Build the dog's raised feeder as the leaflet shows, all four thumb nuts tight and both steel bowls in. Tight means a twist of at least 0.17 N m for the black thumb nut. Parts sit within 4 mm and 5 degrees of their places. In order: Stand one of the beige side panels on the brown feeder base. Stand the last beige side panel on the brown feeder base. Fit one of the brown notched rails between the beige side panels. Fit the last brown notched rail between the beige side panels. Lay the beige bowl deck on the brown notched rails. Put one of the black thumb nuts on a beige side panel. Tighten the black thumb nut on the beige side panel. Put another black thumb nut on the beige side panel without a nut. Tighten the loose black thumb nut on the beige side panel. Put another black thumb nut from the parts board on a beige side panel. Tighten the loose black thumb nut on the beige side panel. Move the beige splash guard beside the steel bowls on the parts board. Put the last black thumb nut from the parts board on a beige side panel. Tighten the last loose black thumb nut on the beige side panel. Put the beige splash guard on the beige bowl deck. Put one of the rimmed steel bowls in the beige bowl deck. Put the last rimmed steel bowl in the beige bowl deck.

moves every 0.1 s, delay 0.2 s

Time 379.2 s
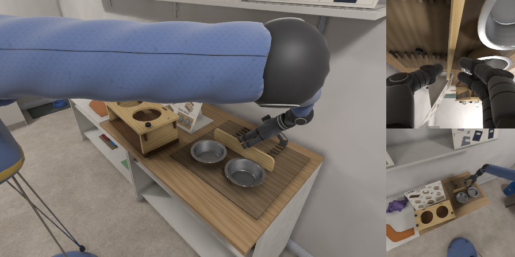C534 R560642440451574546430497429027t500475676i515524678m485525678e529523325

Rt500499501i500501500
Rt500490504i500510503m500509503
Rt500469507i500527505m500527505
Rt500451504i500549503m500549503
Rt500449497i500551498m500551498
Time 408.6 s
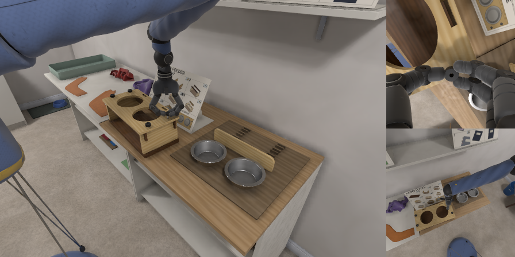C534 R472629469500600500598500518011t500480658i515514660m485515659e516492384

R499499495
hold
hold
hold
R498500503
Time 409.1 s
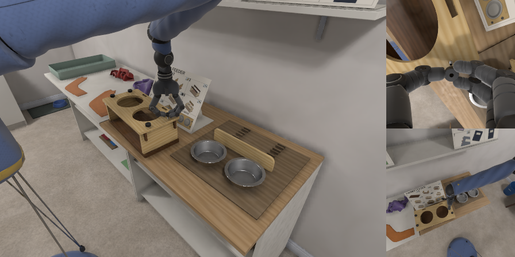C534 R473628466500600500598500518011t500480658i515514660m485515659e517492381

R497501505501500499500
R496501506
R496500505
R498500503
R499501500
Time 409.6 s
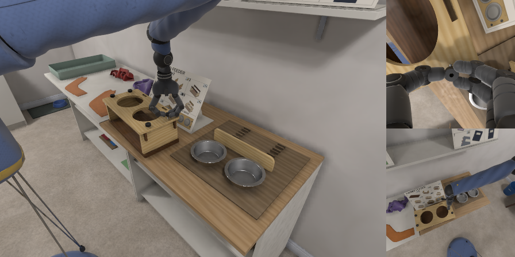C534 R472629468501600500598499518011t500480658i515514660m485515659e516492382

R499502499
R499503500
R498503500
R498504500
R499502500
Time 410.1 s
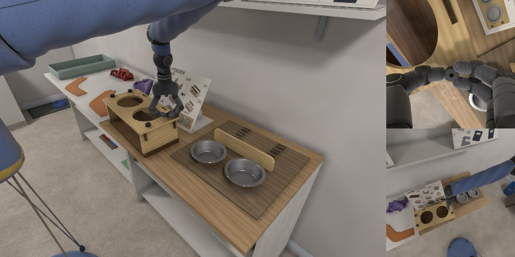C534 R472630469501600500598499518011t500480658i515513659m485515659e516493383

R499501500
hold
hold
R499500500500520500500t500507497i500495498m500495498
R499500500500541500500t500506497i500497498m500496498e503511498
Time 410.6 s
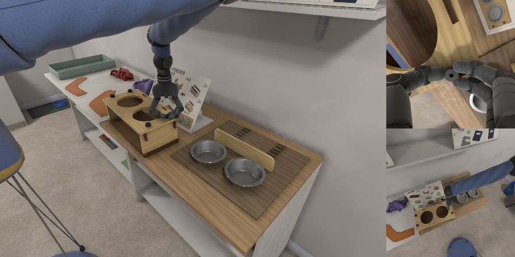C534 R472632469501600501598499518011t500480658i515513659m485515659e516494384

R499500500500551500500i500496498m500495498
R499500500500552500500t500507497m500494497
R499500500500551500500t500508496i500494498m500493497e504514497
R499500500501551500500
R499500501501551500500
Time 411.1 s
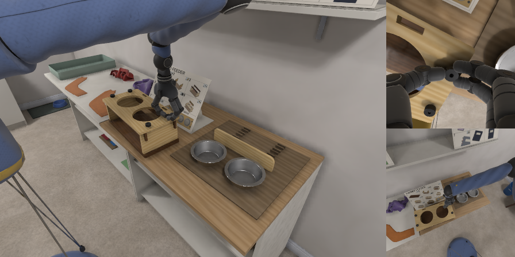C534 R472632469501600500584500446011t500480658i515513659m485515659e518499383

R499500500500551500500e503513498
R499500500500551500500
R499500501500551500500
R499499500500551500500e504512495
R499499500501551500500
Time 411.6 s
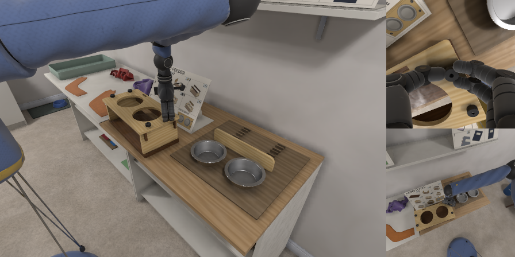C534 R473632469501600500508500400011t500481658i515513659m485515659e519505381

R500500500501551500500e502511497
R500500500500551500500
R500499500500550500500
R500500500500550500500e503512496
R500500500501550500500
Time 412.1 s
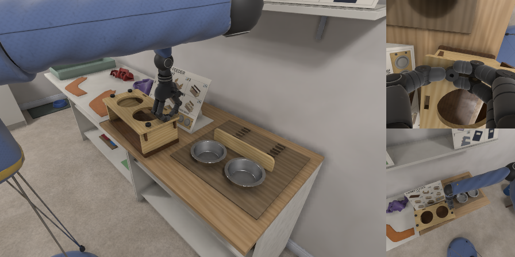C534 R473632469501600500425501434011t500481658i515513659m485515660e521510379

R500499500501549500500e502509496
R500499499500549500500
R499499499500549500500
R499500499500549500500e502509497
R499500499500549500500
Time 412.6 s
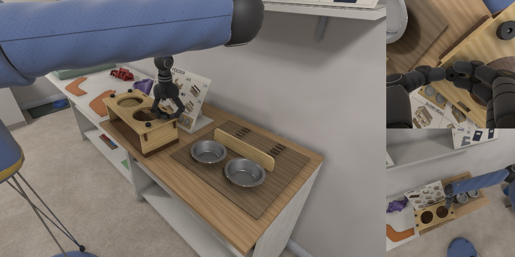C534 R473632468501600500402501518011t500481658i515513659m485516660e522515378

R499499499500549500500
R499499499501549500500e502511495
R499500499501549500500
R499499498500549500500i500495498m500492496e502507497
R499499499500549501500
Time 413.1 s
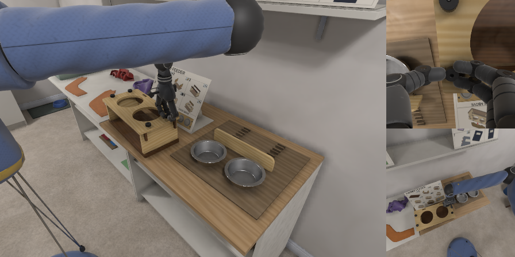C534 R472632468501600501452500588011t500481658i515513659m485515660e522519377

R498499499500549500500
R498499499500548500500
R498499499500546500500e500490501
R498499499500541500500t500505498i500496498m500495497e499482503
R498499499500529500500t500501500i500499500m500499500e499484502
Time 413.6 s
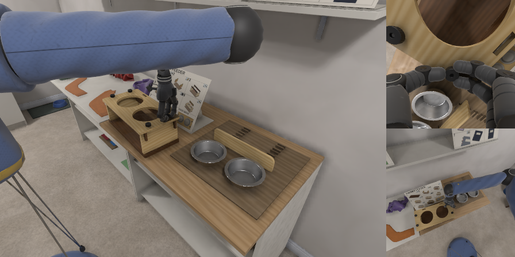C534 R472632468501600500537500593011t500481658i515514659m485515660e523524376

R498499499500517500500t500499500i500501500m500501500e500488500
Rt500498500i500502500m500502500
Rt500496500i500503500m500503500
R498500499500500500500t500494500i500507500m500505500
Rt500496500i500509500m500507500
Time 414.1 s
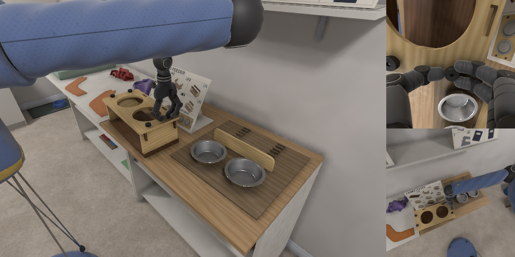C534 R472632468501600500569499572015t500479659i515515660m485518660e522516378

Ri500509500m500505500
R499498499500495500500i500504500m500502500
R499498499500478500500i500501500e500496499
R499498499500460500500i500499500
R499498500500452500500e500492499
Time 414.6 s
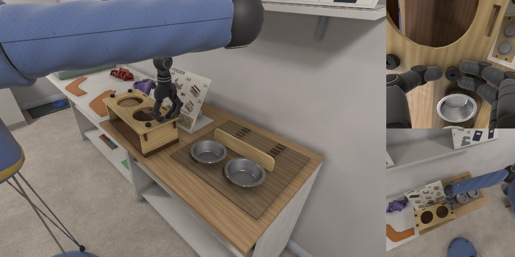C534 R472632468501600500565500576027t500474658i515525660m485524660e522516378

R500499499500451499500
R501498500500451499500e498492502
R500499500499451500500
R500498500499451500500e499492501
R500498500500451500500
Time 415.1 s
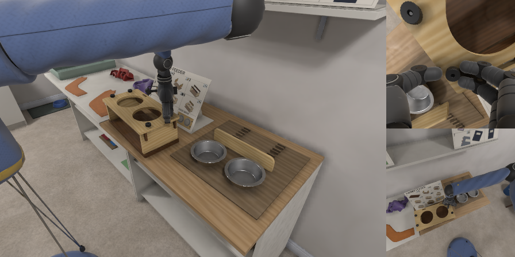C534 R473632468501600500483500599027t500474658i515524660m485524660e521511378

R500498500500451500500e498491502
R500499501500451499500
R500498501500451499500e497491504
R499499501500451500500
R499498501500451500500e497490503
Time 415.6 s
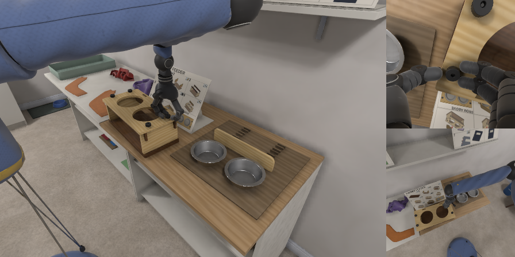C534 R473632468501600500412500548027t500474658i515524660m485524660e520506379

R499498502500451500500
R498498502500451499500
R498499501500451499500e497490504
R498498501500451499500
R498498501499451500500
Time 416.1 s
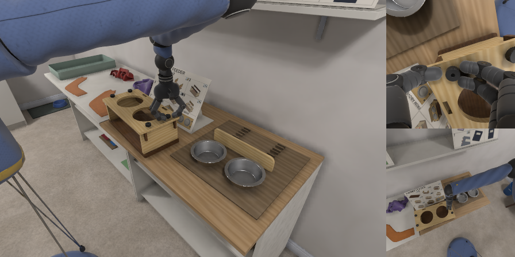C534 R473632469501600501408501461027t500474658i515524660m485524660e519501381

R497499500499451500500e496491505
R497498501500451500500
R497498500500451499500
R497498500500450499500e495490506
R497498500500449500500
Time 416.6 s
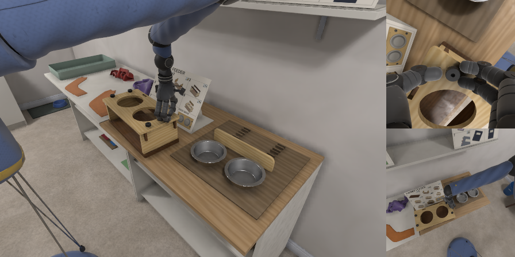C534 R473632469500600500474500403027t500474658i515524660m485524660e516494384

R497498500500449500500e495487504
R497499498500449500500
R497498499500448500500
R497498498499449500500e494488505
R497498498500449499500
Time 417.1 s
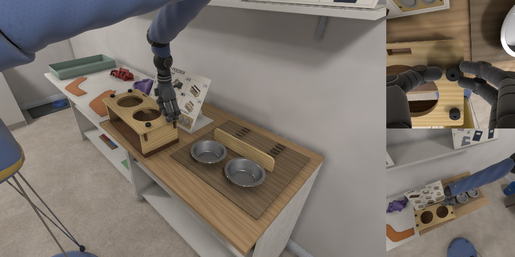C534 R472632469501600501562500422027t500474658i515524660m485524660e513487387

R498498498500449499500e493486506
R498499498500448500500
R499498498500448500500
R499499498499456500500t500505500i500496500m500495500
R499498499500472500500e502504498
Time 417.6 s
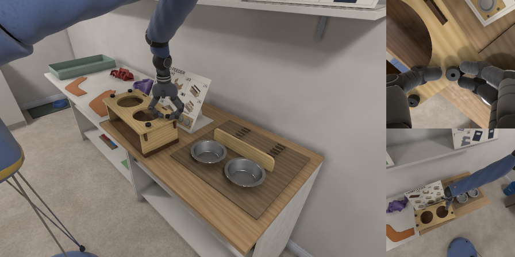C534 R471632469501600501600499505027t500474658i515524660m485524660e510480390

R499498500500486500500i500496500m500495500e507512494
R499499499500495500500t500503500i500496500m500495500
Rt500503500i500496501m500499500
Rt500503500i500496501m500501500
Rt500499500i500500499m500499500
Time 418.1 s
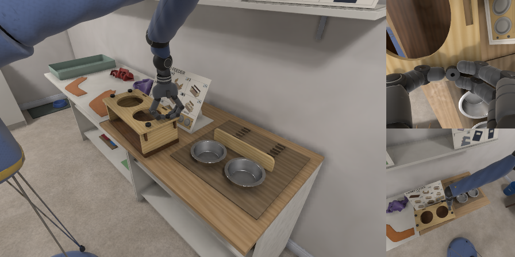C534 R472632468500600501591499541016t500480659i515519660m485518660e510480389

Rt500501498i500499498m500496498
R498499499500502500500t500502498i500497498m500494498e503507498
R498499500500518500500t500501499i500498499m500497499e512524491
R498498501500537500500m500497499
R499498501500547500500t500501499i500498499
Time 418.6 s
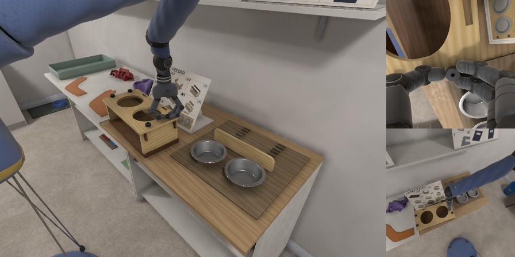C534 R472632468500600500593499538014t500481658i515518660m485518660e510481389

R498498502500549500500t500502498m500496498
R498499501500549500500t500504498i500498499
R499498501500549499500i500497499m500495498
R499498501500549499500e505513497
R500498501501549500500t500505499i500496499m500494498
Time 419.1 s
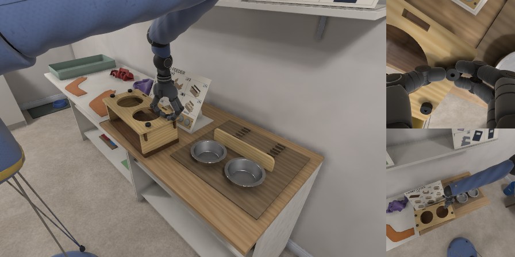C534 R472632469500600500589500455014t500481657i515517659m485517660e515492385

R500498501501550500500e504512496
R500499501500550500500
R500498501500549500500t500505498
R500498501500548500500e504512496
R500499500500546500500i500496498
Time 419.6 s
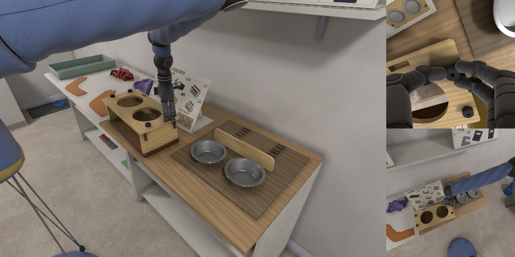C534 R472632469500600500520500402012t500482658i515517660m485517660e517498383

R500499500500546500500e502505498
R500498499500547500500e502503497
R500498499500548499500
R500499499500549500500e503511496
R500499499501549500500
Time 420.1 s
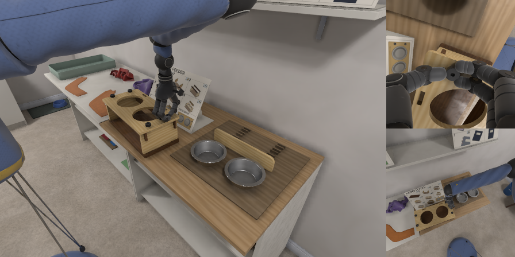C534 R473632469500600500438500421012t500482658i515517660m485517660e519501382

R500498498501549500500
R499498498500549500500e503511496
R499499498500549500500
R499498499500549500500
R499498498500549500500e503510496
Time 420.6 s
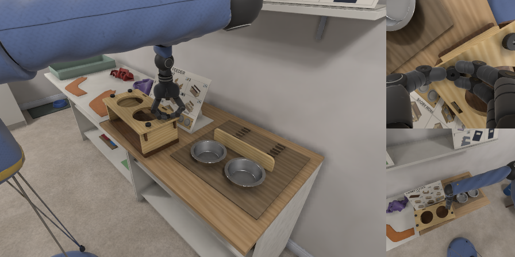C534 R473632469501600501400501499012t500482658i515517660m485517661e520507379

R498499498500549500500
R498499498500549500500
R498498499500550501500e502510496
R498499499501549500500
R497498499501549500500
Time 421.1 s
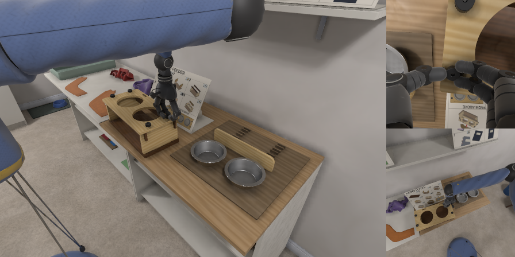C534 R473632468501600500437500578012t500482658i515517660m485517661e521512378

R497498499500549500500e501509499
R497499499500549501500
R497498500500549500500e501509499
R497498500501549500500
R497498500501541500500t500502499i500498499m500497498e501502498
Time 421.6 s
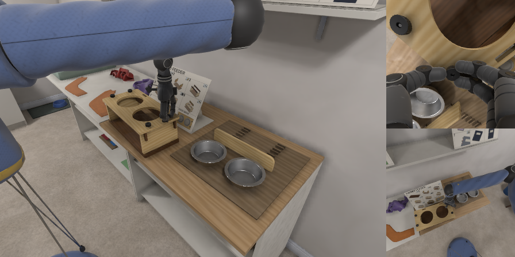C534 R472632468500600500522500597012t500482658i515517660m485517660e522516377

R498498500500527500500t500500501i500499500m500499500e499489502
R498498500500514500500t500498500i500501500m500501500e499486502
Rt500497500i500503500m500503500
Rt500496500i500504500m500504500
Rt500495500i500506500m500506500
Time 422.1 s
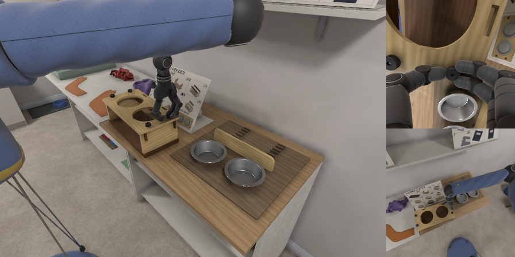C534 R472632468501600500569499572015t500480659i515518660m485518661e522515378

Ri500506500m500505499
R499499500500494500500i500503500m500503499
R499499499500476500500m500500499
R499499499499459500500e500494500
R500499499499452499500
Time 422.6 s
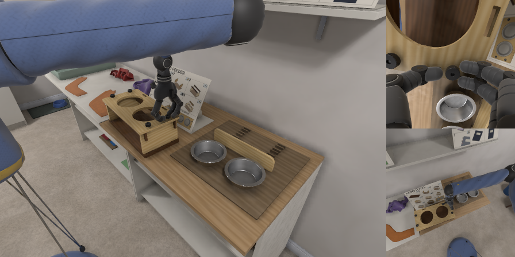C534 R472632468500600501563499577026t500475659i515524660m485524660e522514378

R500498500500451499500e498491502
R500499499500451500500
R500498499500451500500e499493500
R501498500500451500500
R500499501500451500500e498490502
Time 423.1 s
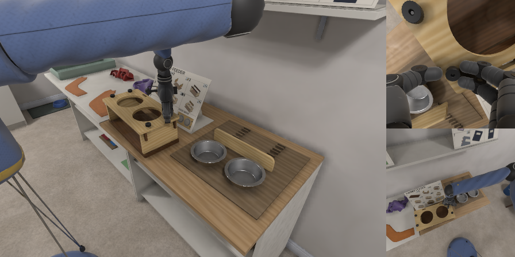C534 R473632468501600500481500598027t500475659i515524660m485524660e521510378

R500499501499451499500
R500498501500451499500
R499498501500451500500e498492502
R499499500500451500500
R499498502500451499500
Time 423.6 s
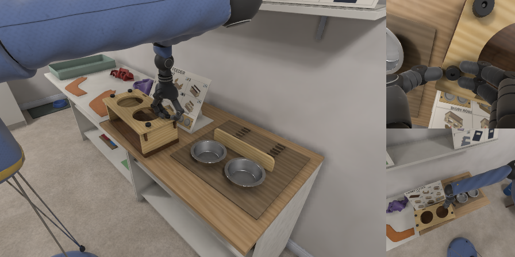C534 R473632468500600501411500546027t500475659i515524660m485524660e520505380

R498499501499451499500e497491505
R498498502499451499500
R498498502500451500500e496488504
R498498501500452500500
R498498500500451500500
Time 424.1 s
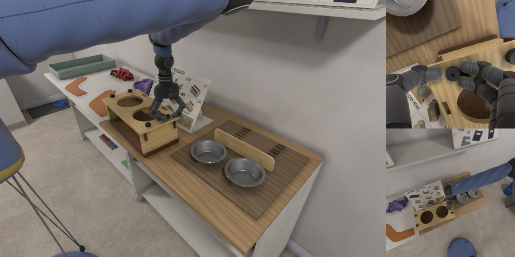C534 R473632469501600500409501459027t500475659i515524660m485524660e518499382

R497498501500450500500e496490505
R497499500500449499500
R497498501500449499500e494488507
R497499500500449500500
R497498500500449500500e495488504
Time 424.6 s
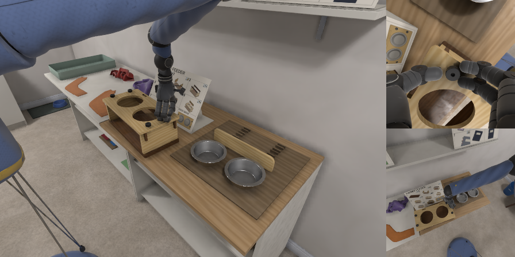C534 R473632469501600500477501403027t500475659i515524660m485524660e516493385

R497498498500449500500
R497498499500448499500
R497499498500449499500e494488505
R497498499499449500500
R497498498499449500500
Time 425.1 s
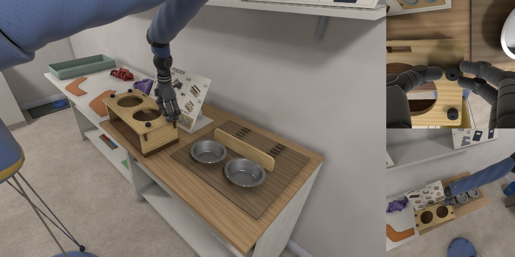C534 R472632469501600501566500425027t500475659i515524660m485524660e513486388

R498499498500448500500e493488505
R499499497500448500500
R499498498500449500500t500501500i500499500
R499498499500459500500t500506500i500495500m500495500
R499498499500475500500e504507497
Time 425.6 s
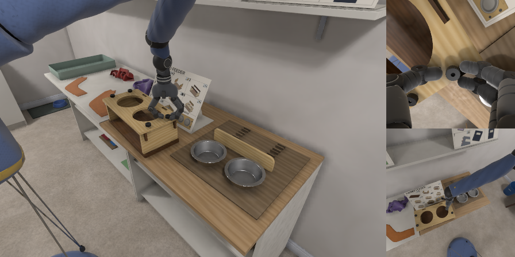C534 R471632468500600500600499509027t500475659i515524660m485524660e508478391

R498498499500488500500i500495500m500495500e508514495
R499499499t500503500i500495500m500495500
Ri500499500m500501500
R498499500500500499500t500498500m500500499
Rt500500498i500498499m500499499
